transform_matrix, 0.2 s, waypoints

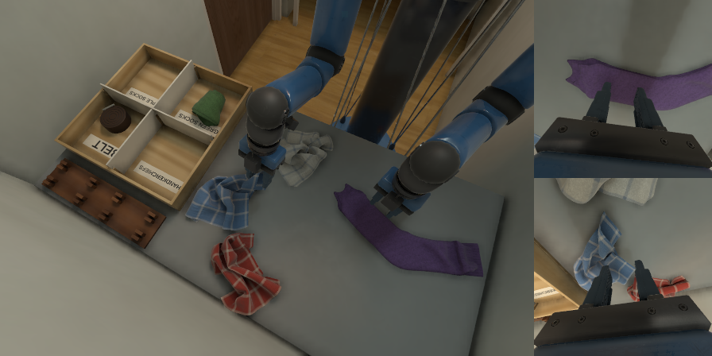R 442 -274 116, 24 -5 -97, 23 97 1, 39. L 390 40 73, 8 -1 -100, 40 91 2, 39. Base. Camera 660 -139 731, -33 -17 -93, -36 93 -4
right matrix: -0.943 0.234 0.237 0.442 0.229 0.972 -0.051 -0.274 -0.242 0.006 -0.970 0.116; gripper: 0.039
left matrix: -0.912 0.404 0.077 0.390 0.404 0.915 -0.015 0.040 -0.076 0.017 -0.997 0.073; gripper: 0.039
base: 0.000 0.000 0.000

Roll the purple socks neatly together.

left matrix: -0.891 0.451 0.050 0.383 0.452 0.892 -0.009 0.007 -0.049 0.015 -0.999 0.066
